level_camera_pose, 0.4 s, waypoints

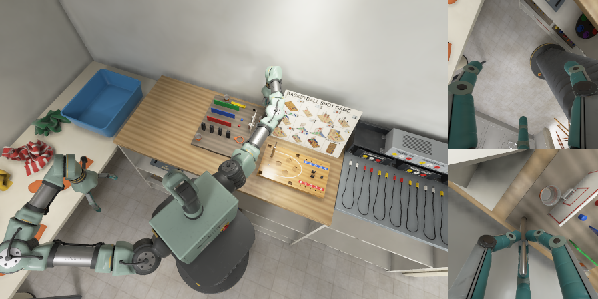R 263 1157 972, 0 100 0, -98 0 19, 10, tips 0 -13 146, 11 6 146, -12 7 146. L -525 948 334, 0 100 0, 71 0 71, 142, tips 0 82 147, 71 -41 147, -71 -41 147. Base. Camera 1277, 0 87 49, 100 0 0
R566789493500600500402500519010t500500500i500500500m500500500 L369737333500600500571500571142t500500500i500500500m500500500 B500500500

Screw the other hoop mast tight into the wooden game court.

R565772489500600500402500517000t500514492i480489487m520488486
